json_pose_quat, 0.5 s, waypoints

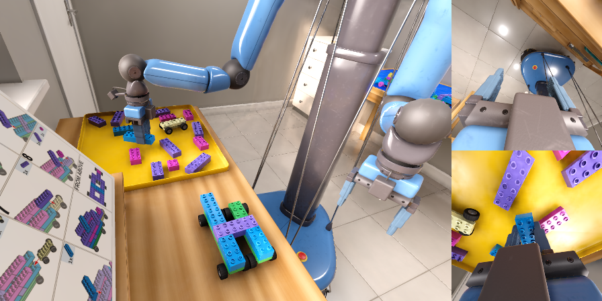R 478 -375 50, 0 -1 -100, 80 60 0, 31. L 296 261 94, 0 0 -100, 0 -100 0, 94. Base. Camera 773 262 472, -61 -55 -57, -70 71 7
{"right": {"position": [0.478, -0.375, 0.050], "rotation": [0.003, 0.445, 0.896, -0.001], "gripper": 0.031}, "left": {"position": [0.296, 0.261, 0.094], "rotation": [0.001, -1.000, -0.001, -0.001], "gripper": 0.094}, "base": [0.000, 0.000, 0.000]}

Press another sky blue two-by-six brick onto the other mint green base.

{"right": {"position": [0.468, -0.180, 0.077], "rotation": [-0.001, 0.647, 0.763, 0.001], "gripper": 0.000}}
